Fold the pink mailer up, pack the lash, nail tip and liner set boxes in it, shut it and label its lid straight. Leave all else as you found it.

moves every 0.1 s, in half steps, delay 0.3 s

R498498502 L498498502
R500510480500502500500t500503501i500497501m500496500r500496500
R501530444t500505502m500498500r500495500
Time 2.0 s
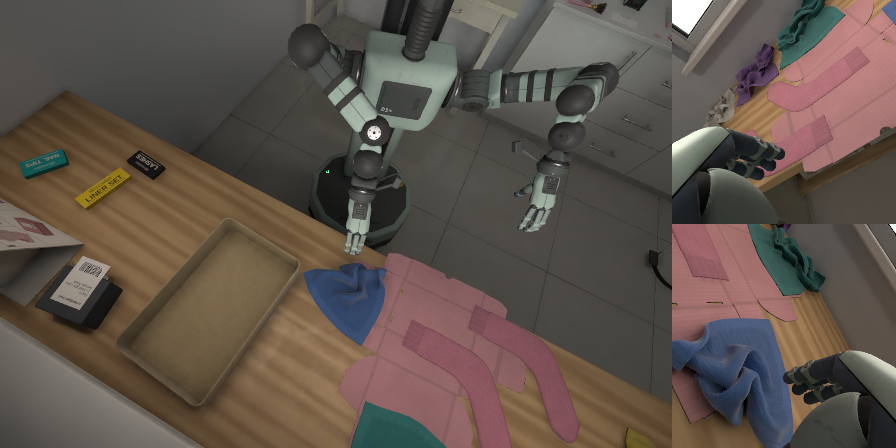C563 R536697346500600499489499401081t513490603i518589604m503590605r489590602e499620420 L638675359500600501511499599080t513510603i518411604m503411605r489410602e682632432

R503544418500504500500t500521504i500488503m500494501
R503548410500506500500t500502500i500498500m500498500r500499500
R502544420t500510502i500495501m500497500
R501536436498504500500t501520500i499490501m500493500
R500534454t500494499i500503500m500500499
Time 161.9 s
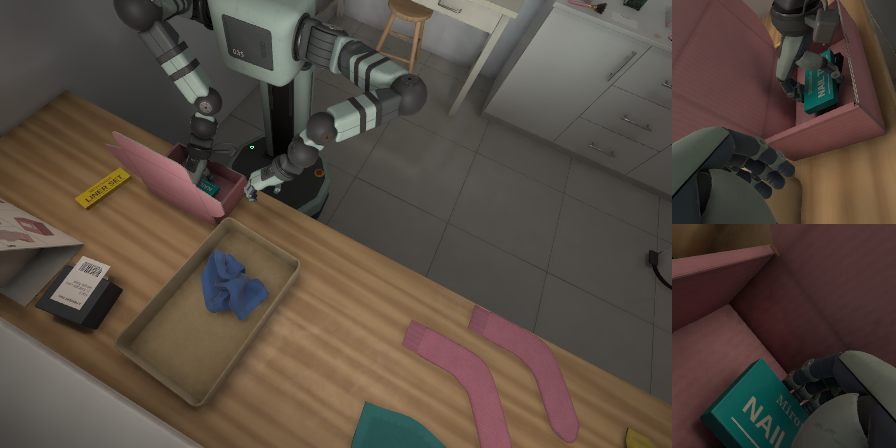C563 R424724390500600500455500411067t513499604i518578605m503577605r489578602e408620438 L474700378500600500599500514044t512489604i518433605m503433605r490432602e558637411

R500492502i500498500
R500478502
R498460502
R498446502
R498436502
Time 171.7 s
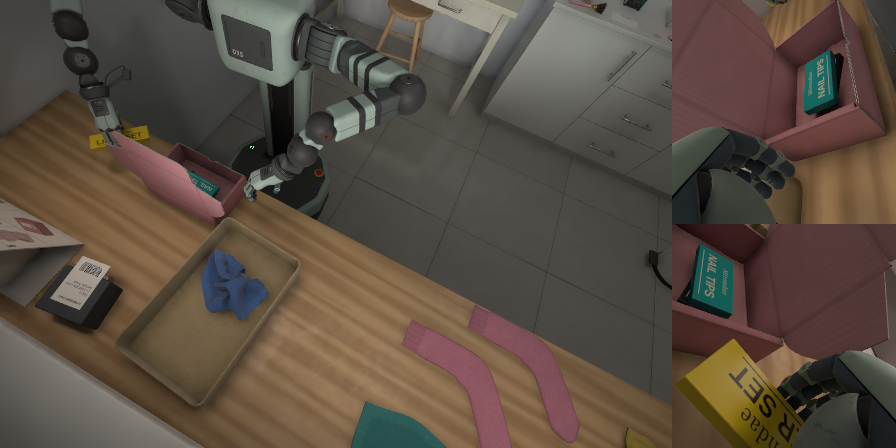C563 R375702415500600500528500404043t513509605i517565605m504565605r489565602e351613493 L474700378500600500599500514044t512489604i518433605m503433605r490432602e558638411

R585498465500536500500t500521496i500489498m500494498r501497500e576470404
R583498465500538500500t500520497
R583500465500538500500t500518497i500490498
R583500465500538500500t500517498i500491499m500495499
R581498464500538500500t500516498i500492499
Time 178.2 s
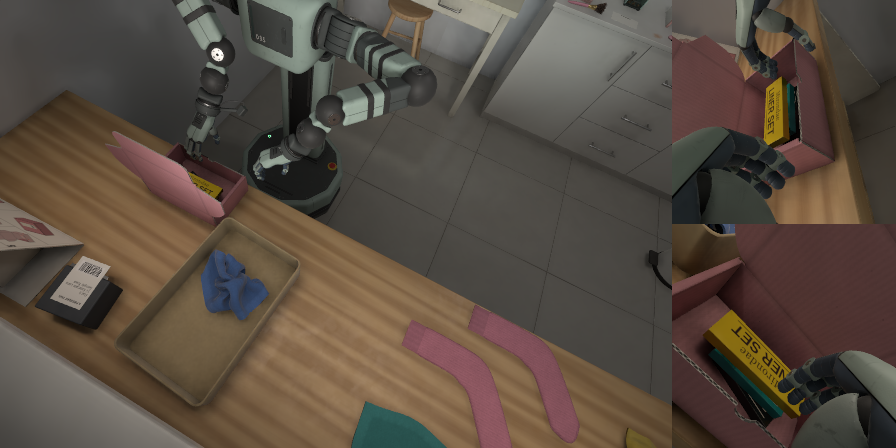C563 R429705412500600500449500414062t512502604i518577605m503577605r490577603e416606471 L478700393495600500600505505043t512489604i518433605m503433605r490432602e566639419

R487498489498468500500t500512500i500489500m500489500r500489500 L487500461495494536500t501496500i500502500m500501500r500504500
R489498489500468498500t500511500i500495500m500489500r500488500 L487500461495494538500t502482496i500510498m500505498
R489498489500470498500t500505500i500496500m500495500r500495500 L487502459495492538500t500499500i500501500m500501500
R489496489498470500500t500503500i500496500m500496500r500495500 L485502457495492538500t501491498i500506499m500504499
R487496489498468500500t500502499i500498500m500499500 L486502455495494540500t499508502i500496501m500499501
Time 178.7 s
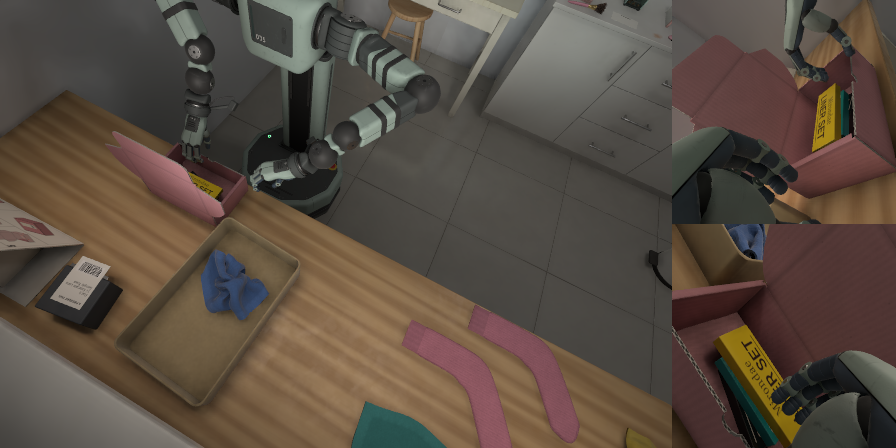C563 R426705409500600500477500403033t512517604i518561605m503562605r490563603e406606474 L473700382463593495592537509028t513480604i518440605m503439605r490439603e571647422

R487496489500468498500t501516496i500491499m500495499 L484502453495494540500
R487498489500470500500t500501500i500499500m500499500 L484500451493492536500
R489498489500470500500t501509498i500494499m500497499 L482500450493492532500t500503500
R489498489500468500500t500493502i500503501m500501501 L480500446493492532500
R489496489500468498500 L477500442493492532500
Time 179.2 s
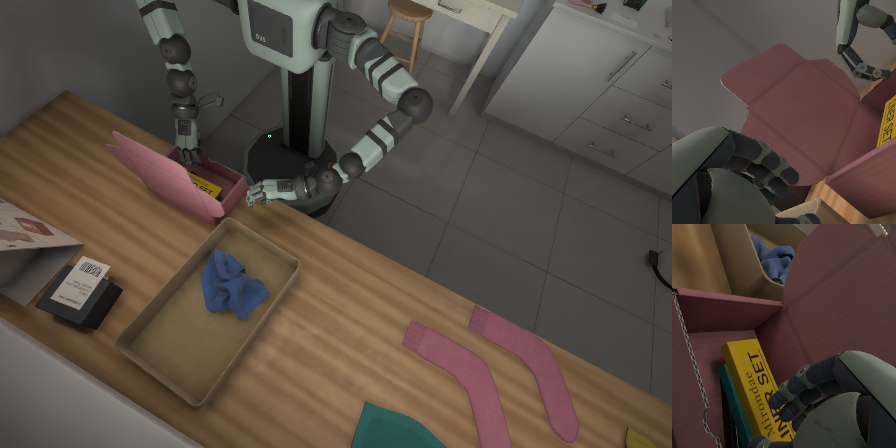C563 R423704405500600500505500400016t513528603i518555605m503556605r490558603e398609477 L469700368434574488573567513028t512481605i518440605m503440605r490439602e567656419

R487498489498468498500 L468500443494494522500
R487498489498468500500i500501500m500501500 L460500449497496512500
R487496489500468500500 L453496462
R487498489500466500500 L452498478
R489502487500464500500 L452498500498500500500
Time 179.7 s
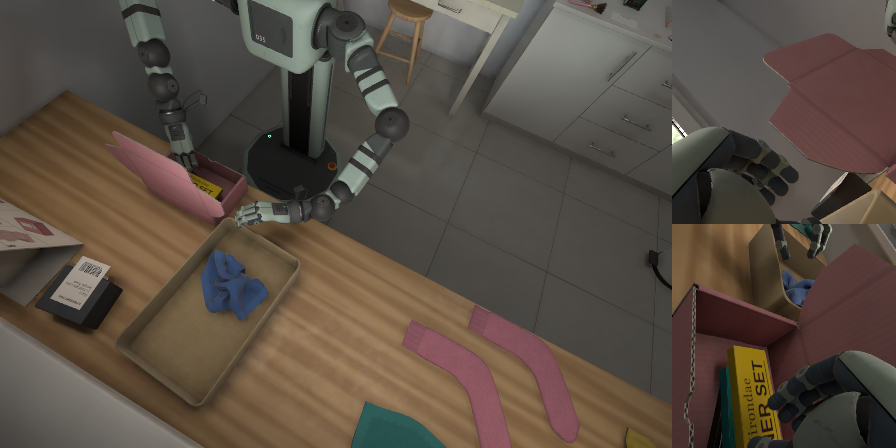C563 R420704401500600500534500406024t513521605i518558606m503557605r490558603e392612478 L461700352421558482556582513030t513482604i518439605m503440605r490439602e553667412

R489506485500466500500 L455498516500502500500
R493510489500474500500 L473496516500502500500
R499518492498484500500
R506530495498492500500
R510540495
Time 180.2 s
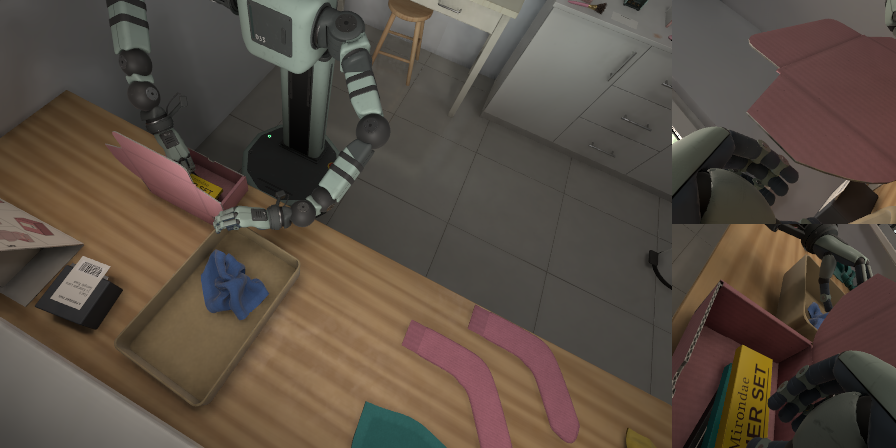C563 R417705397500600500561500420024t513521605i518557605m503558605r490558603e391618475 L449700351420557482556582513030t513482604i518439605m503440605r490439602e544669410

R506540498
R502534500
R500528502500500498500
R500522504
R498516506
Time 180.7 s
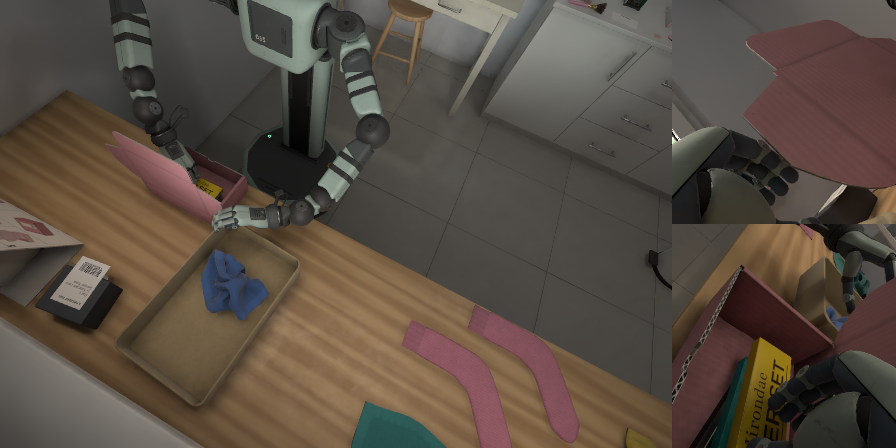C563 R418715396500600500563500423024t513521605i518557605m503558605r490558603e391625470 L450700351420557482556582513030t513482604i518439605m503440605r490439602e544669410

L498500502
Rt499500500
hold
hold
hold
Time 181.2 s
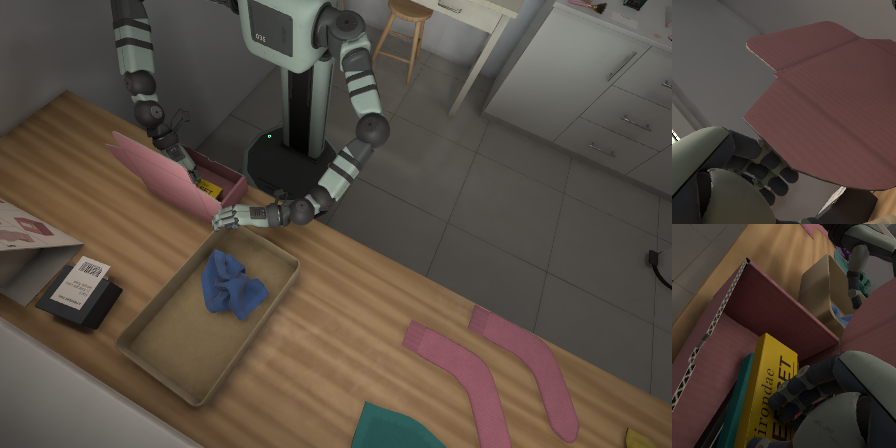C563 R418716395500600500564499423024t513521604i518557605m503558605r490558603e391626470 L450700352420557482556582513030t513482604i518439605m503440605r490439602e544669410

hold
L498498502
hold
L498498500
Rt499500501 Le500508502
L498498502
L503500512500504500500
L512498527500510500500
Rt498500500 L517498537500514500500
L519498542500516500500
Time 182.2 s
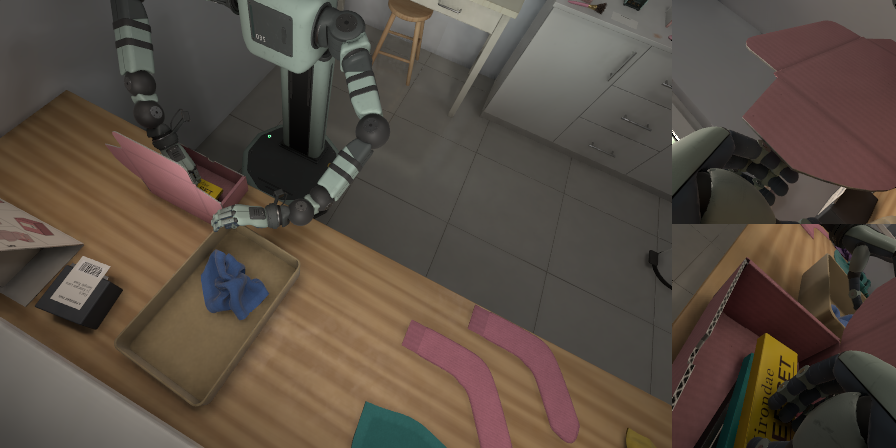C563 R418716395500600500564499423024t513521605i518557605m503558605r490558603e391626470 L449700352420557483556582512030t513482604i518439605m503440605r490439602e545670410

R500516506500500500500 L513500543500518500500
L502500544500518500500
L492498546500516500500
L486496547498512500500
Rt498500500 L482498547
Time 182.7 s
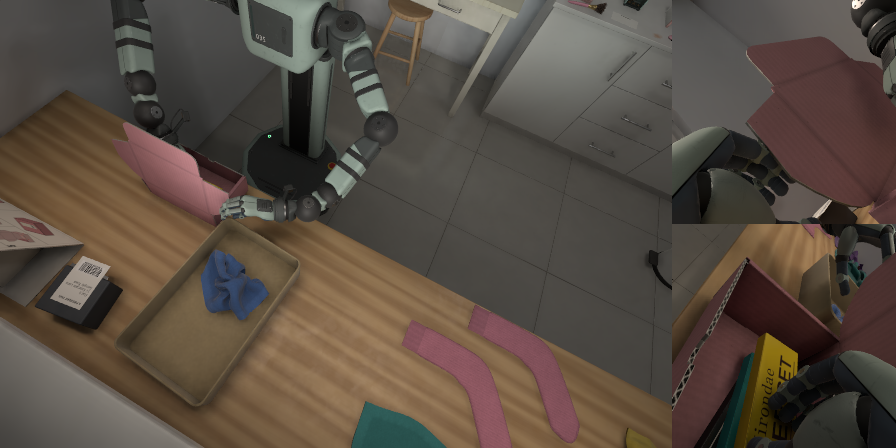C563 R418716395500600500564500423024t513521604i517557605m503558605r490558603e392626470 L454700362418557493557582505029t513482604i517440605m503440605r490439602e550668412

L478498548i501497501
Ri500501500 L474500546500496498500
L469500542500492498500i502497501
L465502535502488500500
L461502531500486500500i501498500
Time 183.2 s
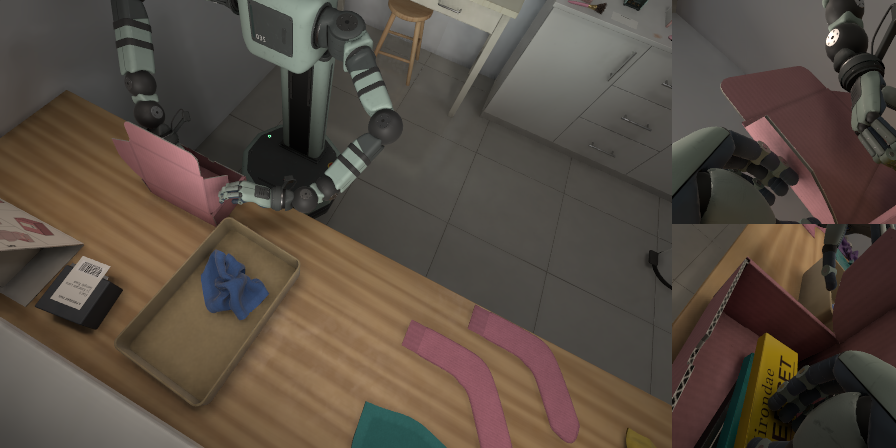C563 R418716395500600500564500423024t513521604i517557605m503558605r490558603e391626470 L450699374418557498557582501029t513482604i517441605m503440605r490439602e553665412

L460502527500484500500e486512497
Ri501501501 L456502519500484500500e484514497
L455502508500484500500m500499500
Rt498499501 L454500496500484500500i499501500
L459500487500486500500
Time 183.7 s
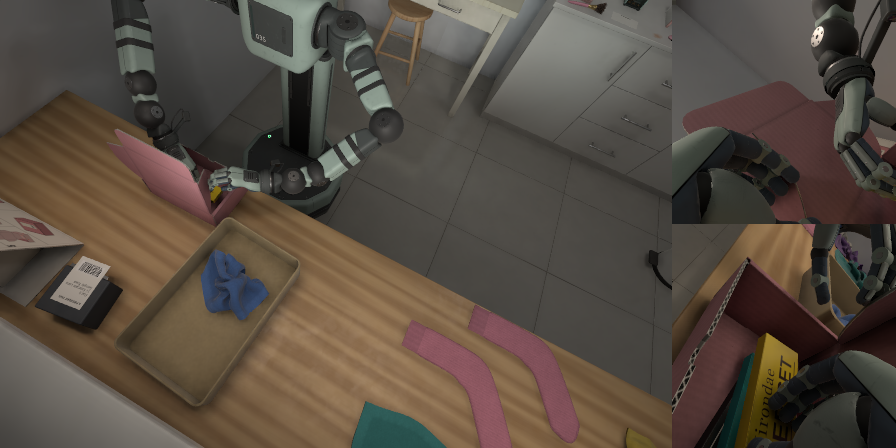C563 R418716395500600500564500423024t512521604i517558605m503558605r490558603e391626469 L441700382419557488557582508030t513482604i518439605m503440605r490439602e551667412

L466500477500488500500r500499500
Ri500501500 L472500474500488498500r500498500
L474500472500488498500
L480498478500492500500
L489498489r499497500
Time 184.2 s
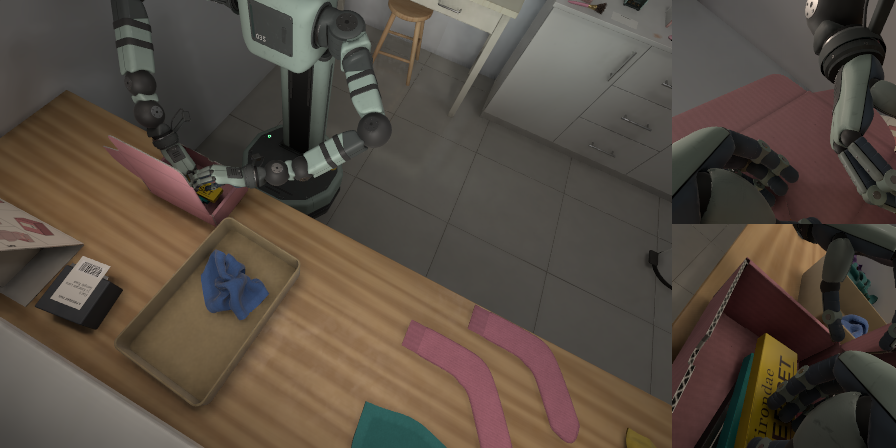C563 R418716395500600499564499423024t512522605i518558606m503558605r490558603e391626470 L430700379421557478555582516030t513482604i518439605m503439605r490440602e542669409

Rt499498500
Lr499495501
Ri499501500
Lr499495501
Lr499495501
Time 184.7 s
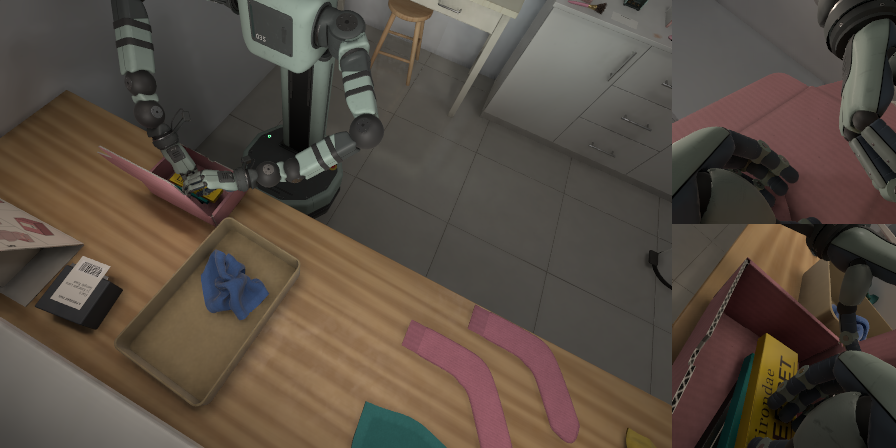C563 R418716395500600500564500423024t512522605i518558606m503558605r490558603e392626469 L427700375422557474554582518030t513482604i518439605m503439605r490441601e539669409

Lr499494501
Ri500501500
Lr500495502
Rt500498500 L504500504
L515500511500504500500
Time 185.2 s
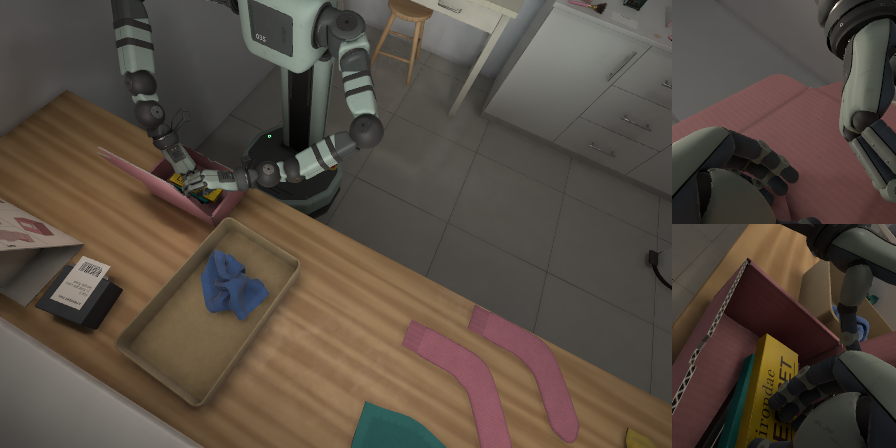C563 R418716395500600499564500423024t512521604i517558605m503558605r490558603e392626469 L427700375422557474554582518030t513482604i518439605m503439605r489439602e540669409

L523500518500508500500
L524500522500510500500
Rt501503500i500498500m500499500 L524502522500510498500r499500500
Rt501510498i500495499m500497499 L524502522500510498500r500501499
Rt502517496i500491498m500495499 L524500520500510500500r500502499
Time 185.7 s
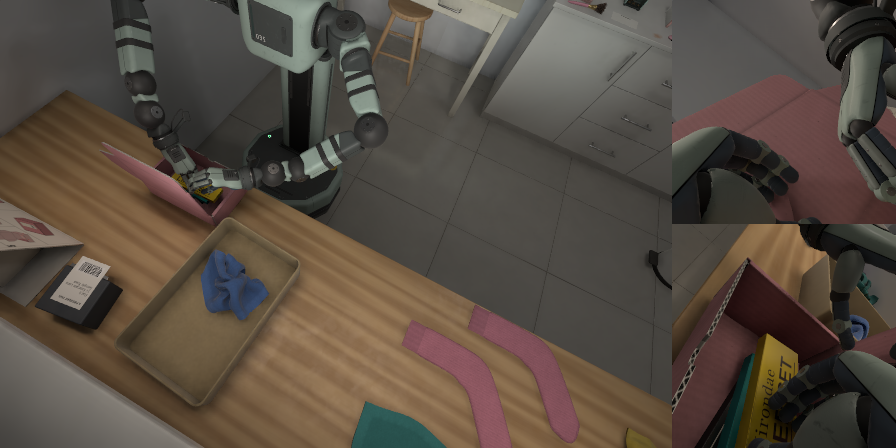C563 R418716395500600499564499423024t512521604i517558605m503558605r490558603e391626469 L431700378421557478555582516030t513482604i517439605m503439605r489435603e544668410

L527500516500508500500r500502499
R500514504t501512497i500495499m500498500 L527500510500508500500
Rt500500501i500500501m500502500 L530500502500508500500r500502500e525502510
Rt499486503i500509502m500507502 L532498499500506500500e523502510
Rt499486504i500511503m500508503 L533498495500506500500
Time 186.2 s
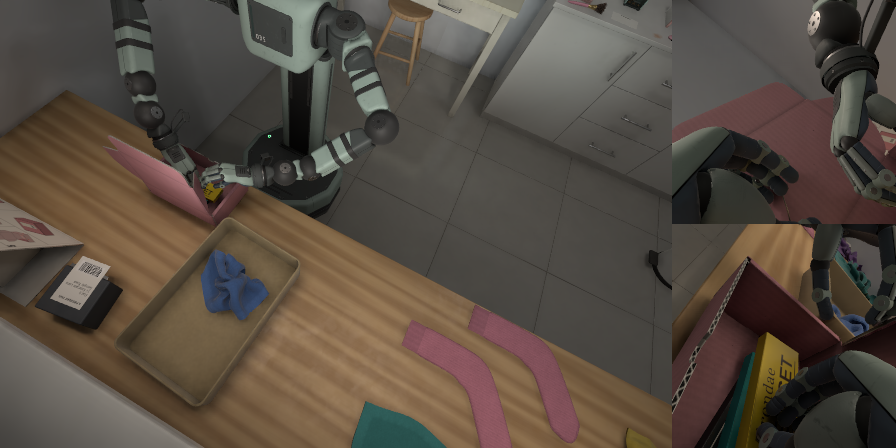C563 R418716395501600499564499423003t514535601i517550603m503552603r490558603e391627469 L439700383420557484556582511030t513482604i517439605m503439605r489437602e551666412

Rt499487503i500512503m500508503 L531498494500506500500
Rt499488502i500511502 L531500492500506500500
Rt499489502i501510502m500506502 L525500494
Rt499489501i501510501 L512500497
Rt499490501m500505501
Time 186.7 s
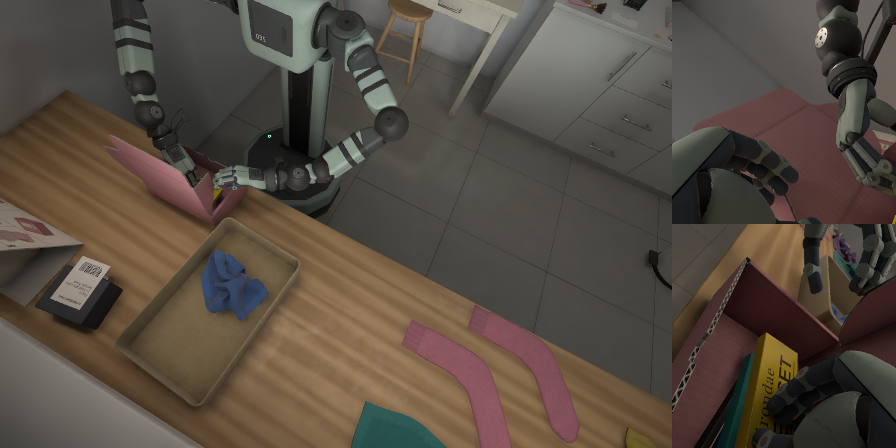C563 R418716395501600499564499423018t513526604i517555605m504557605r490558603e391626470 L447700382419557489557582508030t513482604i517439605m503439605r489439602e557665414

Rt499491501
Ri500505501
Rt499491501i500506501m499505501r500502500
R491490509498506498500t499491501m499505501r500503500
R481452514493514493500t499491501i500505500e471472536
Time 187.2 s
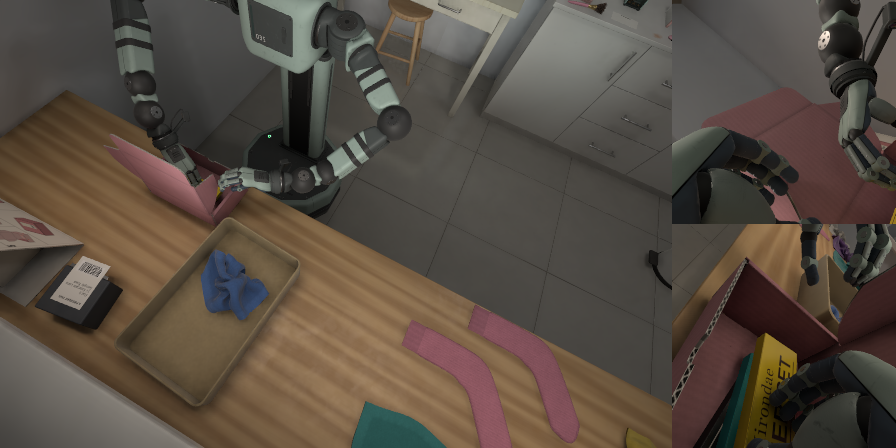C563 R418716395501600499564499423029t513520604i518562606m504560605r490558603e391626470 L449700381419557489557582508030t513482604i517439605m503439605r489439602e558665414

R466428519485518489500t500498500i500499499m500501500e453464556
R451434530479516486500t501505500i500495499m501497499
R437458539475510484500 L509496511499504492500
R426480542471508484500t501505500i500496500 L521500518502508478500i500501500r500501500
R420492546469506481500m500498500 L522500520502508470500t500497500i500503500m500503500r500503500
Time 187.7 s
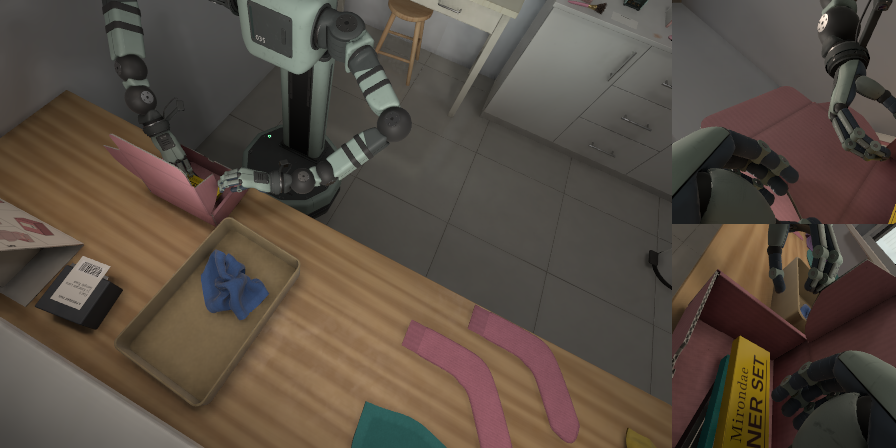C563 R412705399507599489554487417039t512513605i518564606m503564606r490561603e382620481 L449700381419557489557582508030t513482604i517439605m503439605r489439602e558665414

R418494546469506481500 L514500521503508468500t500494499i500504499m500501500
R418494548469506481500 L500500522505506466500t502479495i500512497m500506499
R420494546469506481500 L482500521505504464500t500499500i500501500m500501500
R423496538469506481500 L468502518503502464500t501491498i500505499m500504499
R427498528471506484500 L459504517501502466500t499510503i500495502m500499501
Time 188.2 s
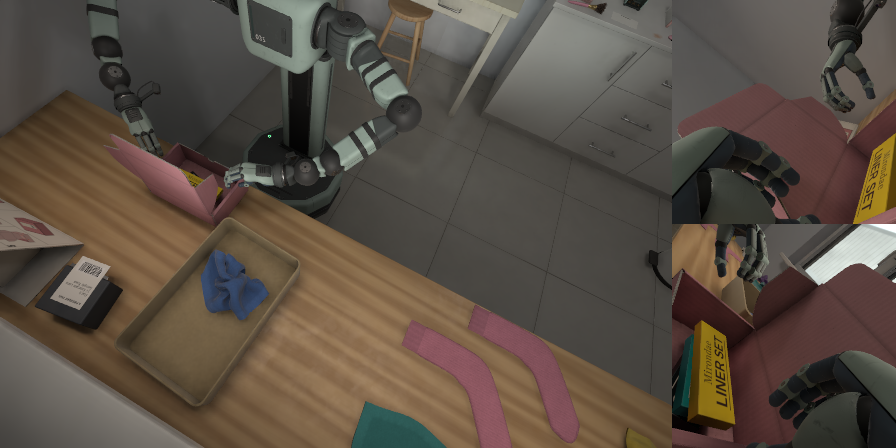C563 R391701409521590462545456422031t513517605i518560606m504561605r490561603e364628502 L453701386435576495576565505020t513475603i517444604m503442605r489442602e562655416

R435498509469506483500 L455504516501502466500
R443498485467508483500 L453504516503500464500t499508502
R453502464469508485500 L451508514503502464500i500498500m500499500e416464477
R462502451471508486500 L449512512501504466500e409472481
R471502441479506490500 L449518510501506468500
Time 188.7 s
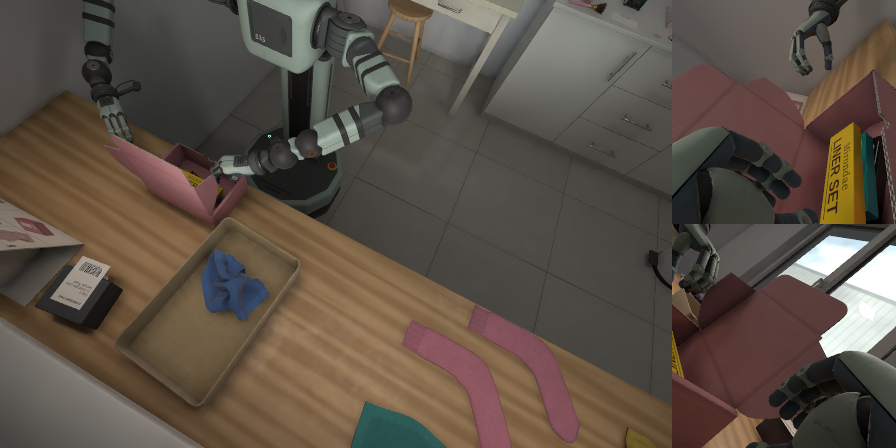C563 R373700413531571437531429436031t513517605i518560606m504560605r490561603e357645512 L443703390463593498593537505022t513478605i518443606m503443605r489442602e548644410

R479500438488504495500 L449522508498508470500
R493498439494502498500 L451526506498510474500
R508498447 L455526504500510476500
R525498460500500500500 L468528503501508482500
R538498471 L484528503499504492500
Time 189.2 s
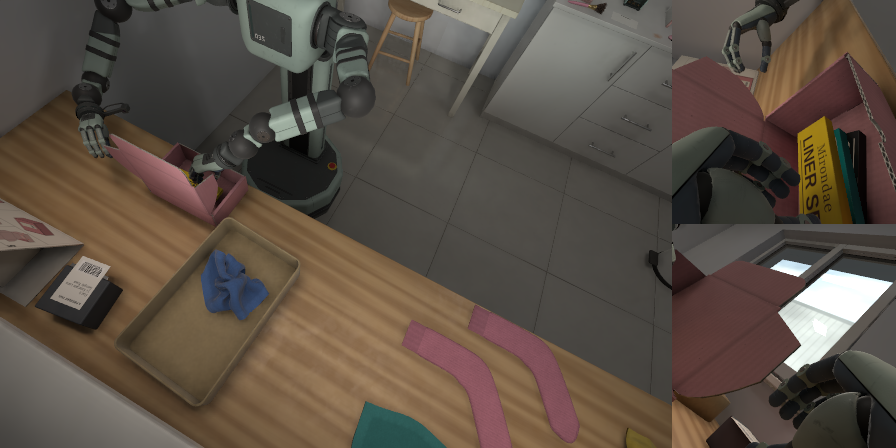C563 R365700397533557425523418448031t513517605i518560605m504560605r490561603e362663498 L430708392492600499600508499024t512479605i518443605m503442605r489442602e523638407

R536496483500498502500 L498530502498502498500
R521496494 L504528502
R506498500500500500500 L504520502
hold
hold
